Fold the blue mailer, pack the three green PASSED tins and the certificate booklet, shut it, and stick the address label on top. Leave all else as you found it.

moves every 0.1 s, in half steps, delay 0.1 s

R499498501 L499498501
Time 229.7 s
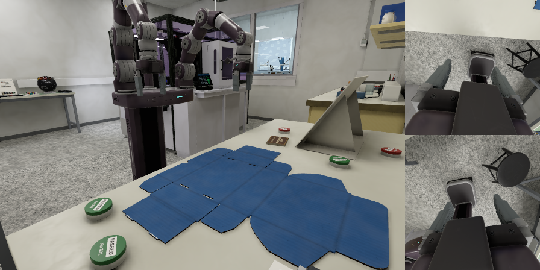C516 R448519465500600501427500432094e415417508 L549519515500600500427500432094e504428557

R499494501 L499494501
R499486501e500488500 L499486501e500488500
R499474501e501474499 L499474501e501474499
R499464501e503462497 L499464501e501464499
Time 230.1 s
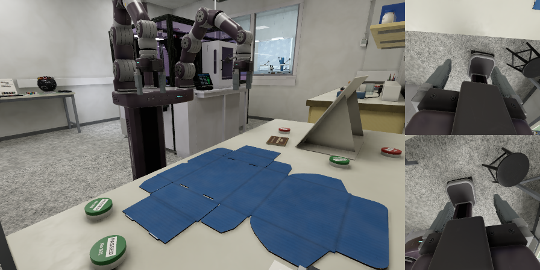C516 R448517465500600501427500432094e414416508 L549516515500600500427500432094e504427557

R499454501e500458500 L499454501e500460500
R499446501e497456506 L499444501e497456503
R499450501e497458503 L499450501e499456501
R500458503e500460500 L499458501e501460499
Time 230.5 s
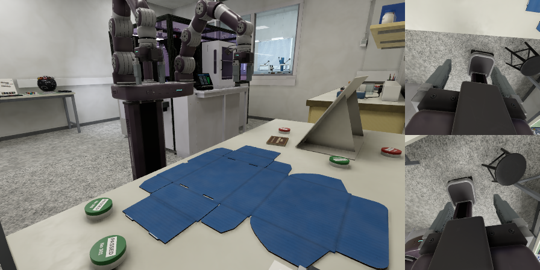C516 R448506465500600500427500432094e414407508 L549506515500600499427500432094e504418557

R500460503e501460499 L499460501e501460499
R499458501e501458499 L499458501e500460500
R499456501e500458500 L499456501e500460500
R499456501e500460500 L499456501e500458500
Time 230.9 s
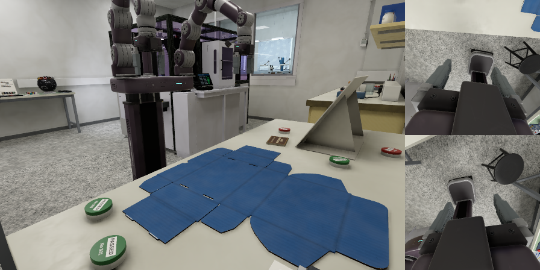C516 R448497465500600501427500432094e414398508 L549497515500600500427500432094e504409557

R499458501e500458500 L500456503e500458500
R499458501e501458499 L500458503e500460500
R499460501e501458499 L499460501e500460500
R499460501e501460499 L499458501e500460500
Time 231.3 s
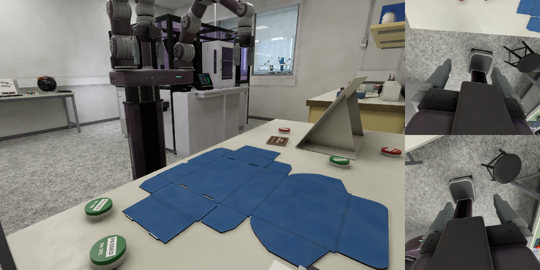C516 R448488465500600501427500432094e414389508 L549488515500600500427500432094e504400557

R499456501e500460500 L499456501e500458500
R499456501e500458500 L497458503e500460500
R497460503e501460499 L497460503e500462500
R497466503e503462497 L499464501e501462499
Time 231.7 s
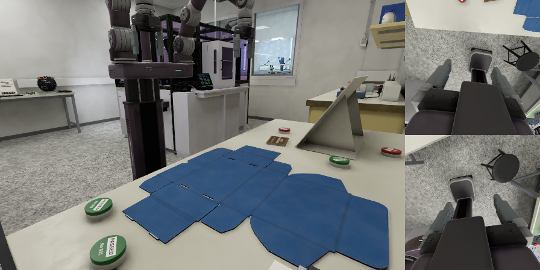C516 R448479465500600501427500432094e414380508 L549479515500600500427500432094e504391557

R499476501e505466493 L500474500e504468496
R500488500 L499488501
hold
hold
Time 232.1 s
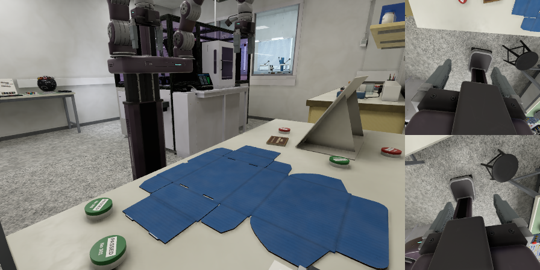C516 R448475465500600501427500432094e415374507 L549475515500600500427500432094e504385557

hold
hold
R511540476500496500487 L478540482500496500487
R525582450500492500473 L458582463500492500473
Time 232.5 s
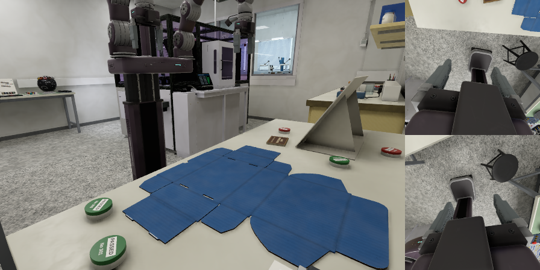C516 R448476465500600500427500431094e415374508 L548476514500600499427500431094e504385557

R533598435500490500500 L451600453500492500500
R531598433499492499487 L451598453500492500460
R528598439499492499500 L450596457499490499500
R528596442496490498486 L447596459499490499460
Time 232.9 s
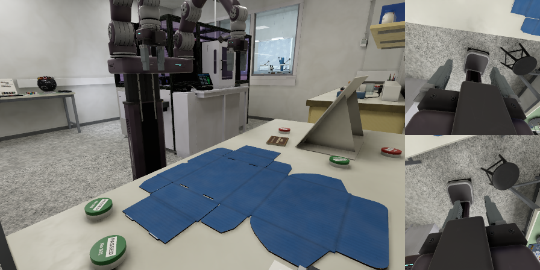C516 R455498451499600502432501427054e427384489 L538498504500600501432501427074e506393546

R529596443496490498500 L447596459497492500482
R531596439497490497487 L448596458497492500477
R533598438497490497500 L450598457499490501500
R531598439496492498487 L451598455497490500487
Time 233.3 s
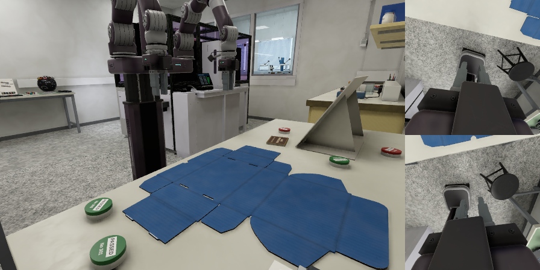C516 R463522437500600501438501421027e440408469 L526522493500600501438501421026e504410530

R531598439496492498500 L451598458497492500500
R531596439497490500486 L449596460497492500486
R530596440499490499500 L450596457499490499500
R528590445497492497500 L452590460499490499500
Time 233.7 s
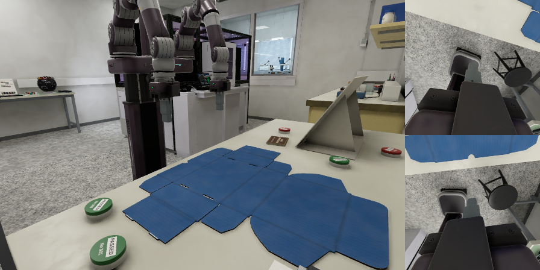C516 R469541425499600501443501418000e444425462 L517541484500600501443501418000e502423522

R517556465 L470556476
R506518489496498498500 L489518494
L497500503
R500496506
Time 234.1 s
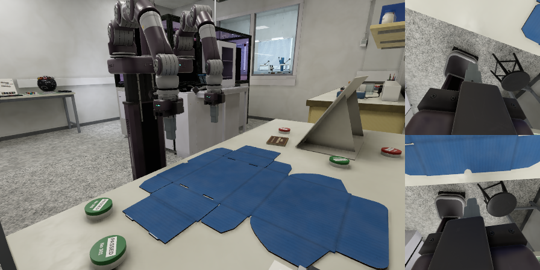C516 R472551418500600501446500416000e446442458 L512551480501600501446501416000e498435516

L500498503499500501500
hold
B502500500
B508498499
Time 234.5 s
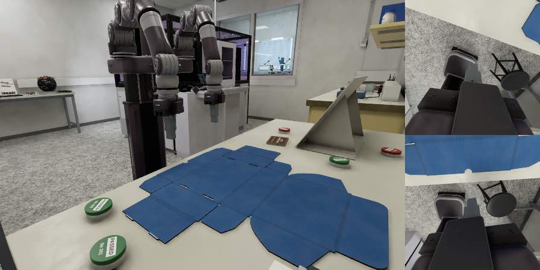C516 R472551418500600500446500416000e446442458 L512551480500600500446500416000e498435517

B515496497
B524495496
B532494495
B539492493
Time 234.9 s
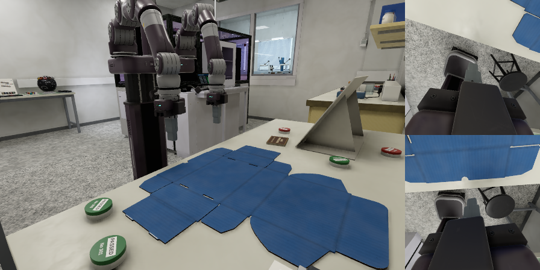C516 R476551410500600500445500417000e450442449 L516551470500600500445500417000e503436507

B544490492
B550489491
L499498501 B554488491
B557487490
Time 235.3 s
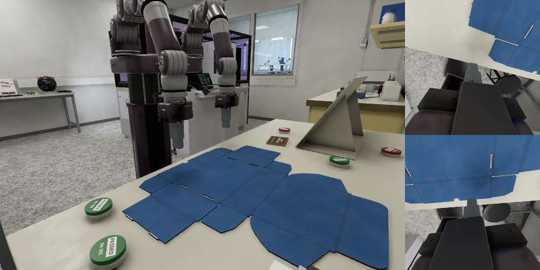C516 R482551392500600500443500418000e456442435 L524551452500600500443500418000e510436492

B559487490
B561487490
B560487490
B559487490
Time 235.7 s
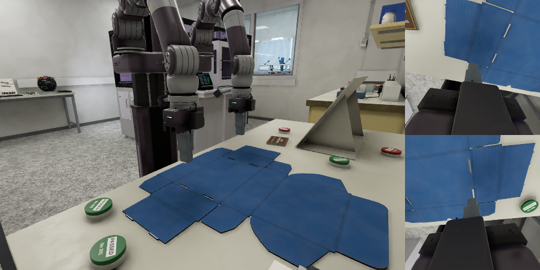C516 R490551368500600500441500420000e465442412 L534551426500600500441500420000e521436467

B556487490
B552488490
B547490492
B542491493
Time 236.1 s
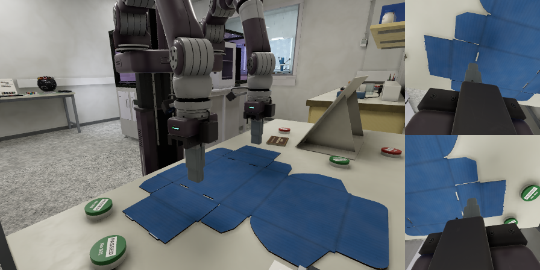C516 R497551345500600500438500421000e473441389 L542551402500600500438500421000e530435443

B535492494
B528494495
B520496496
B512498498
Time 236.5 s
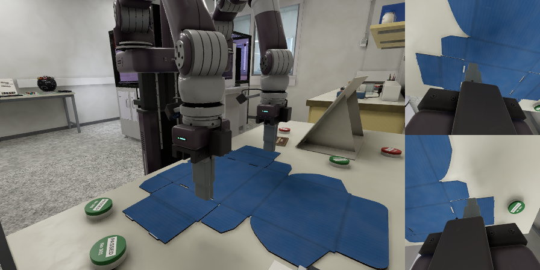C516 R501551330500600500437500423000e478441372 L547551386500600500437500423000e537435425

hold
hold
hold
hold
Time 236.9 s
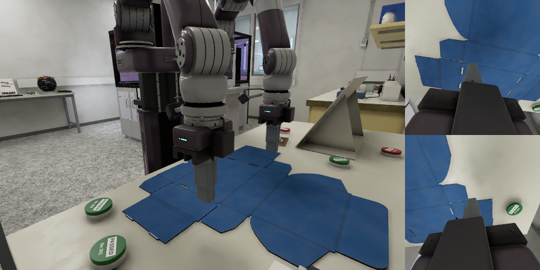C516 R501551330500600500437500423000e479441371 L547551386500600500437500423000e538435424

hold
hold
hold
hold
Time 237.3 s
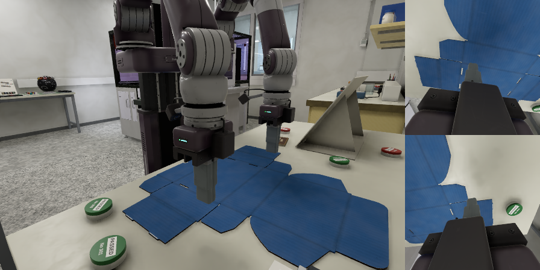C516 R501551329500600500437500423000e479442371 L547551385500600500437500423000e538436424

R498530507 L497526503
R497564508 L497558500500502500500
R497578508500502500500 L497570500
R498572507 L497564500
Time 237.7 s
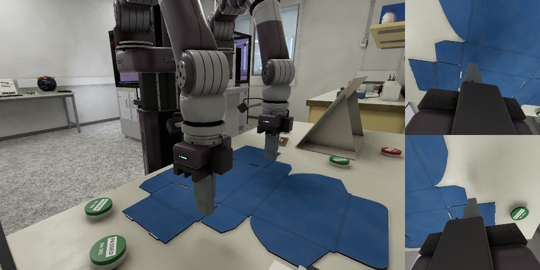C516 R500560330500600500437500423000e479448371 L547559385500600500436500423000e538442423

R498548507 L499544501
R498522507 L500524503
R501510507 L500514503
R503510506 L500510503
